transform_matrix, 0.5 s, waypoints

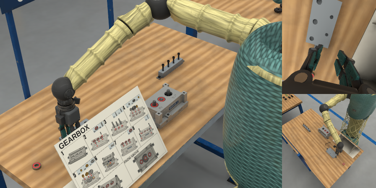R 771 148 80, -1 0 -100, -99 14 1, 48. Base. Camera -147 1079 1242, 43 -68 -60, -85 -52 -2
matrix: -0.145 -0.989 -0.010 0.771 -0.989 0.145 -0.002 0.148 0.003 0.009 -1.000 0.080; gripper: 0.048
base: 0.000 0.000 0.000

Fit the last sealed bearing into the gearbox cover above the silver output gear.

matrix: -0.144 -0.990 0.000 0.839 -0.990 0.144 0.002 0.295 -0.002 0.000 -1.000 0.058
